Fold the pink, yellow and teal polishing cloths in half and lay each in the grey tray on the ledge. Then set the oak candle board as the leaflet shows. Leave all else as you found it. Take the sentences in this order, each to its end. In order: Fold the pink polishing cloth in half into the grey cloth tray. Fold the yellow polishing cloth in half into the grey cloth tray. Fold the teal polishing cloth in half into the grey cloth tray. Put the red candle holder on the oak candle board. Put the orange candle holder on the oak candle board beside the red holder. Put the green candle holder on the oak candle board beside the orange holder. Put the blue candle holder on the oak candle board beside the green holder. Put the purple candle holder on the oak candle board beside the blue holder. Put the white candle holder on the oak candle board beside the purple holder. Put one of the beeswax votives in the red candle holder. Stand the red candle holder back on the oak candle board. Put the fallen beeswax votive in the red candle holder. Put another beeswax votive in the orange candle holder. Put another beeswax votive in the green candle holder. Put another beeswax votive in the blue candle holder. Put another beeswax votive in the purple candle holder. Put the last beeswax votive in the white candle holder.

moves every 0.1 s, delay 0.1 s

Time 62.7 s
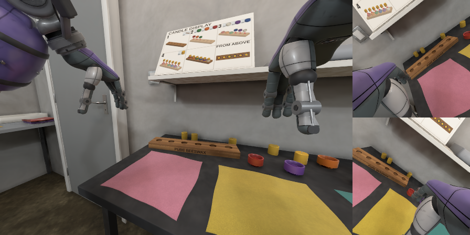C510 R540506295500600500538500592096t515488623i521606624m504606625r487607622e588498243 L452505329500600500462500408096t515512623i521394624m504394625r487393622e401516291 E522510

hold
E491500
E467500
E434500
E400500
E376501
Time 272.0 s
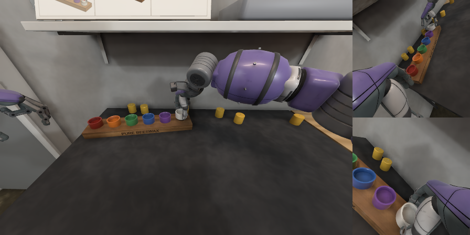C535 R504567357500600500469500595042t516517624i524575625m507573625r490543556e576522292 L393552314500600499442500418067t515494625i524413625m506412625r490460566e373529227 E500535

R500503500
R500503500
R500503500
R500503500
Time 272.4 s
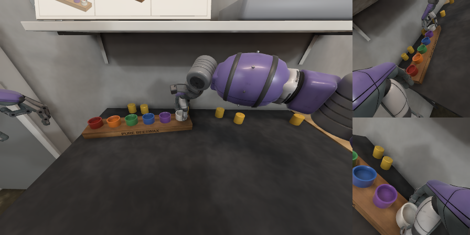C535 R504569357500600500469500595042t516517624i524575625m506573625r490543556e576523292 L393552314500600499442500418067t515494625i524413625m506412625r490460566e373529227 E500535

R500503500
R500503500
R500503500t500523495
hold
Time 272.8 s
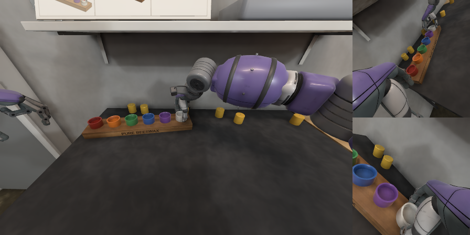C535 R504570357500600500469500595042t516517624i524575625m506573625r490543556e576523292 L393552314500600499442500418067t515494625i524413625m506412625r490460566e373529227 E500535

hold
Rt500511498i499495499m500494498
Rt501500500i500500501m500499500
Rt500499500i500501500m500501500
Rt500499500i500502500m500502500
Rt500499500i500502499m500502500
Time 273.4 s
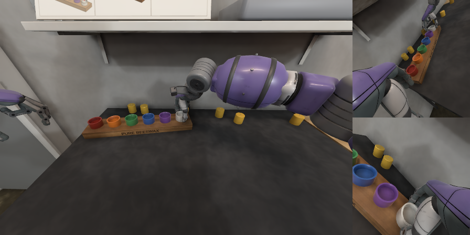C535 R504570357500600500469500595045t516515624i524576626m506574625r490543556e576523292 L393552314500600499442500418067t515494625i524413625m506412625r490460566e373529227 E500535

Rt500498500i500503500m500503500
Rt500492500i500508500m500509500r500498504
Ri500509500m500510500r500499505
Rm501508500r500499505
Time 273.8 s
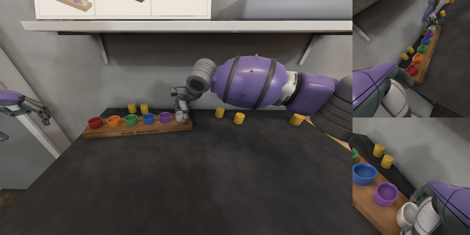C535 R504571357500600500469500595052t516512624i524580625m506579625r490543556e576524292 L393552314500600499442500418067t515494625i524413625m506412625r490460566e373529227 E500535

Rr500499506
hold
Rr500499504
Rt499500500
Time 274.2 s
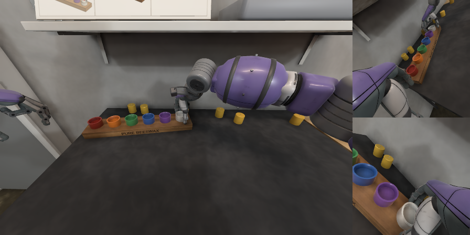C535 R504570357500600500469500595065t516507624i524587625m506586625r490541564e576524292 L393552314500600499442500418067t515494625i524413625m506412625r490460566e373529227 E500535

hold
hold
R500490500
R502481499
R512475495500501500500
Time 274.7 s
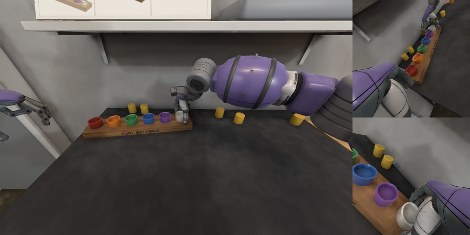C535 R504569357500600500469500595065t515506624i524587625m506586625r490541566e576523292 L393552314500600499442500418067t515494625i524413625m506412625r490460566e373529227 E500535

R524477491501503500500
R535484487501504500500
R541494484501504500500
R543498483501504500500
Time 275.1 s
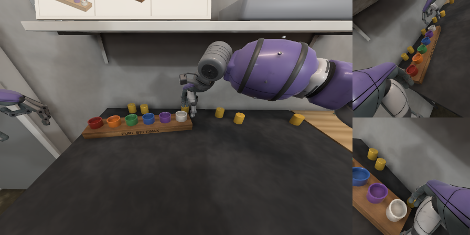C535 R514560353500600501473499596065t515506624i524587625m506586625r490541566e584519288 L393552314500600499442500418067t515494625i524413625m506412625r490460566e373529227 E500535

R544498483502505500500
R543498483501505500500e534499472
R544498483501505500500
R544499483501504500500
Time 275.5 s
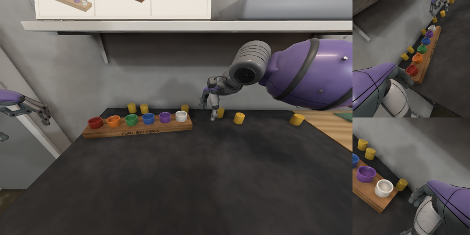C535 R532559346500600504479496598065t515506624i524587625m507586625r490541566e599520277 L393552314500600499442500418067t515494625i524413625m506412625r490460566e373529227 E500535

R543499484501504500500
R543499484501504500500
R542498483501505500500
R539498484501504500500
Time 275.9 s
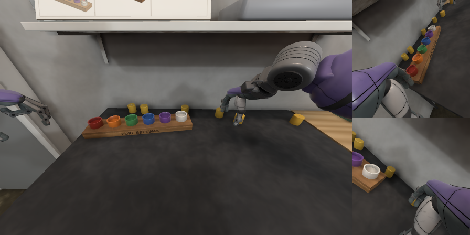C535 R550559339500600506485494599065t515506624i524587625m506586625r490541566e612522263 L393552314500600499442500418067t515494625i524413625m506412625r490460566e373529227 E500535

R535499487501504500500
R527500490501503500500
R518500493
R509500496500501500500
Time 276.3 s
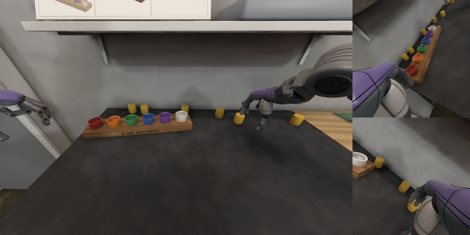C535 R565558334500600508491492599065t515506624i524587625m506586625r490541566e619525251 L393552314500600499442500418067t515494625i524413625m506412625r490460566e373529227 E500535

R503500499
hold
hold
L507501506502502502500t500496500i500506500m500505500
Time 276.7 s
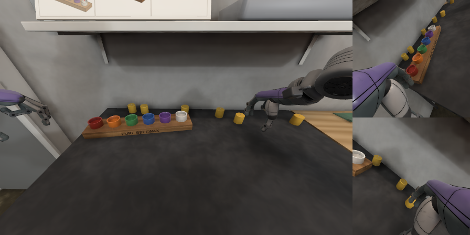C535 R567558333500600508492492599065t515506624i524587625m506586625r490541566e620525249 L393552314500600499442500418067t515494625i524413625m506412625r490460566e373529227 E500535

L515503514504505504500t500491500
L524506522505508505500m500505500
L530507527507509506500t500497500i500505500m500505500
L534508530508510507500t500497500m500505500
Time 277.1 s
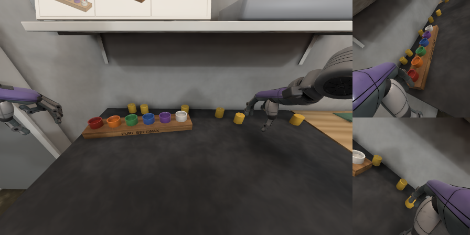C535 R567558333500600508492492599065t515506624i524587625m506586625r490541566e620525249 L402554322493599507434501425053t515486625i524419625m506418625r490460566e374532235 E500535

L533508530508511508500m500502500r500500499e508508530
L533508530508511508500t500499500m500502500r500500499
L534508531508511507500t500498500i500502500m500502500
L534508531508510507500t499500500i500501500m500501500r500500501
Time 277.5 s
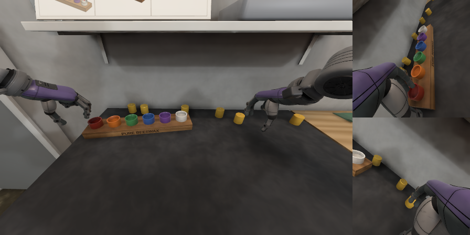C535 R567558333500600508492492599065t515506624i524587625m507586625r490541566e619525249 L413557334485597518424501435049t515485625i524422625m506421625r490460565e377535245 E500535

L533507531507510506500i499500500r500500501
L532505530506509505500i500499500
L533504531505509503500
L533503531505508502500
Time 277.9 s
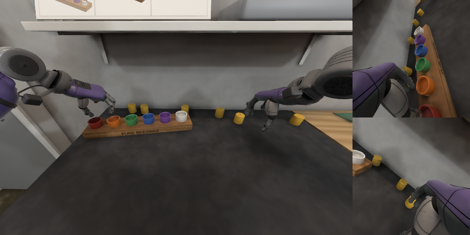C535 R567558333500600508492492599065t515506624i524587625m507586625r490541566e619525249 L428559348480593530416499446048t515485625i523422625m506422625r490460566e384539260 E500535

L532502531504508502500e523502529
L533502531504508502500e525500529
L533502531504508502500e527500528
L533503532504508502500
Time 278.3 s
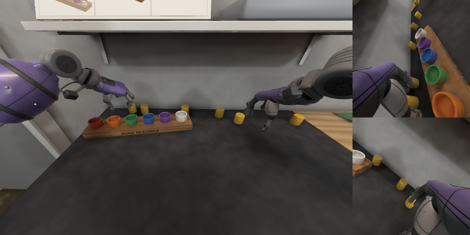C535 R567558333500600508492492599065t515506624i524587625m507586625r490541566e619525249 L441560361482591537410500457048t515485625i524422625m506422625r490460566e394540273 E500535

L532503532504507502500
L528506529504505501500
L524509526503504501500
L517509519
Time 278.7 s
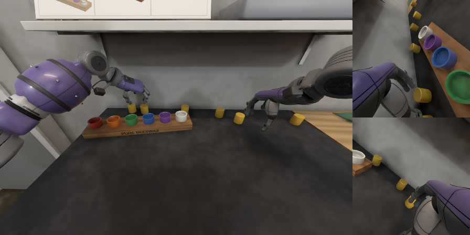C535 R567558333500600508492492599065t515506624i524587625m507586625r490541566e619525249 L455563376484589543406499466048t515485625i524422625m506422625r490460566e410540286 E500535

L511507513
L505504506
L501502502
hold
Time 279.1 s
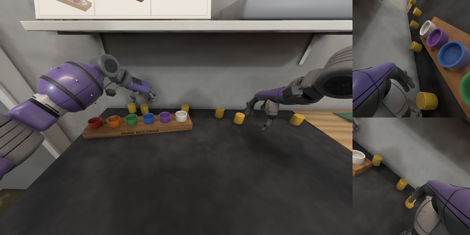C535 R567558333500600508492492599065t515506624i524587625m507586625r490541566e619525249 L458564379484588544406499466048t515485625i524422625m506422625r490460566e414540288 E500535

hold
L500503500
L500506500
L500510500
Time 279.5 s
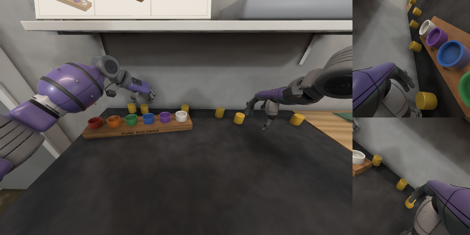C535 R567558333500600508492492599065t515506624i524587625m506586625r490541566e619525249 L458565379484588544406499466048t515485625i524422625m506422625r490460566e414541288 E500535

L500513500
L500515500
L500514500
L500510500
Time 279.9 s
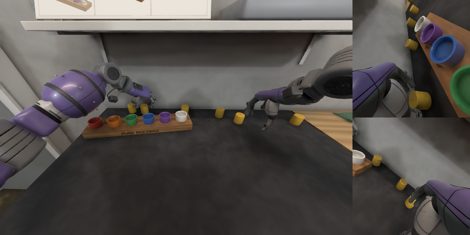C535 R567558333500600508492492599065t515506624i524587625m506586625r490541566e620525249 L458571380484588544406499466048t515485625i524422625m506422625r490460566e414544288 E500535

L500507500
hold
L500501500
hold
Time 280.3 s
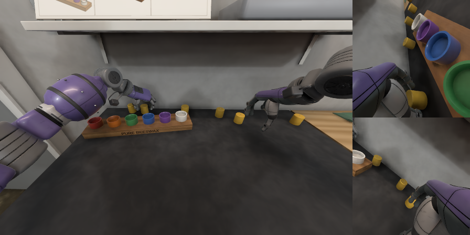C535 R567558333500600508492492599065t515506624i524587625m507586625r490541566e620525249 L458573380484588544406499466048t515485625i524422625m506422625r490460566e414545287 E500535

hold
Lt500494500i500505500m500505500
hold
Li500505500m500505500
Lt500495500i500505500m500505500
Lt500495500i500505500m500505500
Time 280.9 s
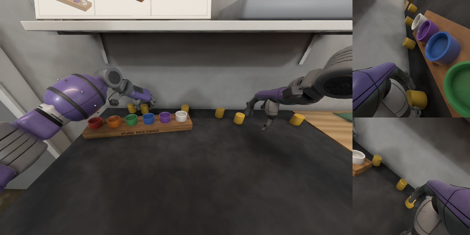C535 R567558333500600508492492599065t515506624i524587625m506586625r490541566e620525249 L458573380484588544406499466037t515479625i524427625m506427625r490460566e414545287 E500535

Lt500494500i500505500m500505500
Lt500500499i500505500m500500499
Lt501494499i500501500m500502499
Lt501488497i499503499m500505498r500500497
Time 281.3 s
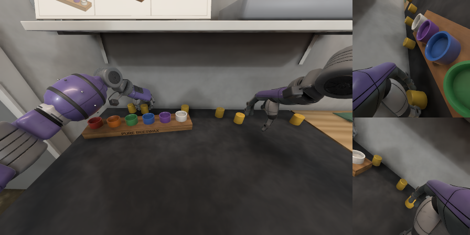C535 R567558333500600508492492599065t515506624i524587625m506586625r490541566e620525249 L458573380484588544406499466034t515479625i524431626m506429625r490460566e414545287 E500535

Lt502484496i499504498m500507498
Lt501488498i499504499m500506499r500500497
Li499505499r500500497
Li499506499m500507498r500500497
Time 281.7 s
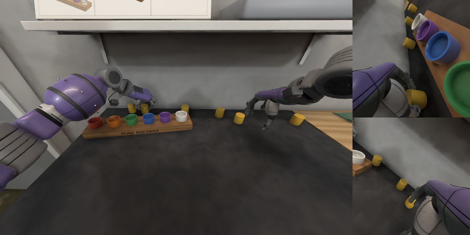C535 R567558333500600508492492599065t515506624i524587625m507586625r490541566e620525249 L458573380484588544406499466032t515476624i524430625m506429626r490460563e414545287 E500535

Lr500500497
Lt500488497r500500497
L500496500t500487497
L500488500r500499497
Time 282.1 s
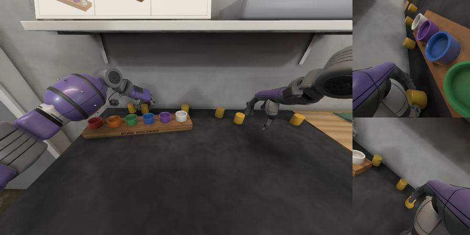C535 R567558333500600508492492599065t515506624i524587625m506586625r490541566e620525249 L458573379484588544406499466032t515477625i524431625m506430625r490460559e414545287 E500535

L498478498500499500500
L494471495500498500500t501487497e493484498
L487474489500495500500t501486497r500499499
L478485481500491500500
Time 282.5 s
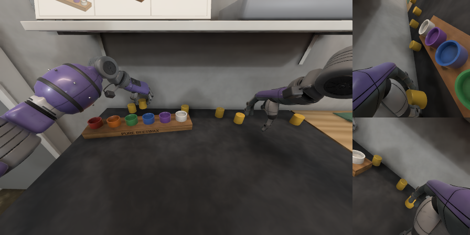C535 R567558333500600508492492599065t515506624i524587625m506586625r490541566e619525249 L456564378483588544407500464031t515476625i524431625m506429625r490459557e413541287 E500535

R500500500 L472494477500489500500i499506499m500507498r500499499
L470496476500488500500t501485496i499507498m500508497r500499499
L471495476500488500500
L471495477499487500500
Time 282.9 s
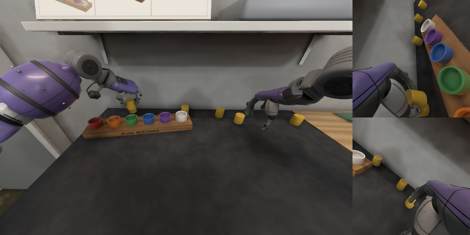C535 R567558333500600508492492599065t515506624i524587625m506586625r490541566e620525249 L445561368476588541414500449031t515476624i524431625m507430625r490457556e401540279 E500535

L469495477499487500500m499507498
L469495478500487500500
L470495476500488500500
L472496474500490500500
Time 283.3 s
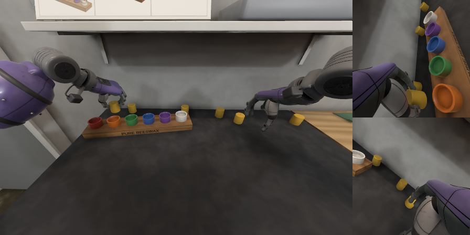C535 R567558333500600508492492599065t515506624i524587625m506586625r490541566e620525249 L431558358469588535425500434031t515476624i523431625m506430625r490457555e391540270 E500535

L474498474499492500500
L478499476499493500500
L482499480500495500500e486493477
L487499485500497500500
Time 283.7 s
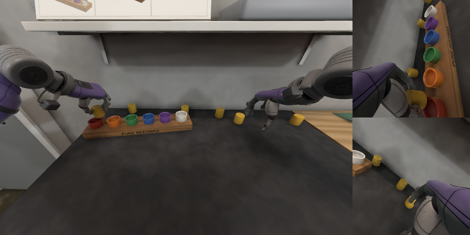C535 R567558333500600508492492599065t515506624i524587625m506586625r490541566e620525249 L421557347465588531433500425031t515476624i523431625m506430625r490457555e383539259 E500535

L492499491500498500500
L497501496499499500500
hold
Lt500485497
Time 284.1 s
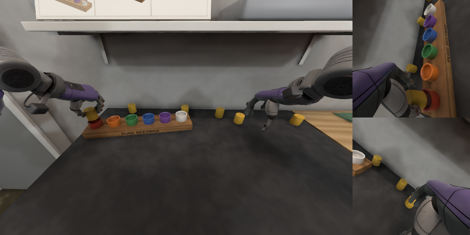C535 R567558333500600508492492599065t515506624i524587625m507586625r490541566e620525249 L418557344464588530435500424031t515476624i523431625m506430625r490457555e380537253 E500535

hold
hold
L501501500
L502503500
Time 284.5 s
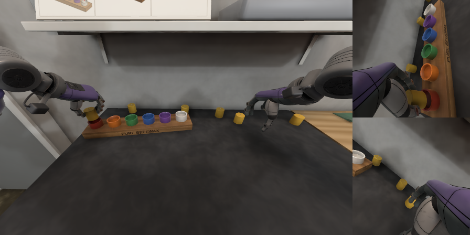C535 R567558333500600508492492599065t515506624i524587625m507586625r490541566e620525249 L418557344464588530435499424031t514476624i523431625m506430625r490457555e380537253 E500535

L501505500
L500505500
L500504500
L500504500
